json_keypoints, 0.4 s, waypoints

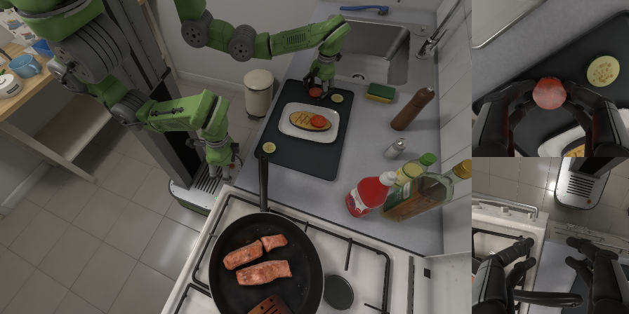R 359 -217 98, 0 0 -100, -25 97 0, 49, tips 18 -33 146, 18 33 146, -18 33 146, -18 -33 146. L 545 282 19, 0 0 -100, 85 -53 0, 43, tips 19 28 147, 18 -31 147, -18 -31 147, -18 28 146. Base. Camera 561 -468 681, -27 44 -86, 92 39 -9
{"right": {"points": [359.7, -217.4, 217.7, 368.0, -250.9, 97.7, 350.9, -183.6, 97.8], "thumb": [18.4, -32.7, 146.4], "index": [18.4, 32.8, 146.3], "middle": [-18.4, 32.8, 146.3], "ring": [-18.4, -32.7, 146.3]}, "left": {"points": [544.6, 281.7, 138.9, 571.4, 265.3, 18.9, 518.1, 298.9, 19.0], "thumb": [18.5, 27.8, 147.0], "index": [18.4, -31.3, 146.7], "middle": [-18.4, -30.7, 146.6], "ring": [-18.4, 28.3, 146.4]}, "base": [0.0, 0.0, 0.000]}

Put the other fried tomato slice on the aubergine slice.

{"right": {"points": [360.0, -216.9, 217.7, 368.3, -250.4, 97.7, 351.2, -182.9, 97.8], "thumb": [18.4, -32.6, 146.5], "index": [18.4, 33.1, 146.4], "middle": [-18.4, 33.1, 146.4], "ring": [-18.4, -33.1, 146.4]}, "left": {"points": [540.5, 255.6, 184.6, 559.5, 241.4, 64.6, 521.7, 270.2, 64.6], "thumb": [18.5, 23.7, 146.3], "index": [18.4, -26.5, 146.1], "middle": [-18.4, -27.2, 146.3], "ring": [-18.4, 24.9, 145.7]}, "base": [0.1, 0.0, 0.000]}
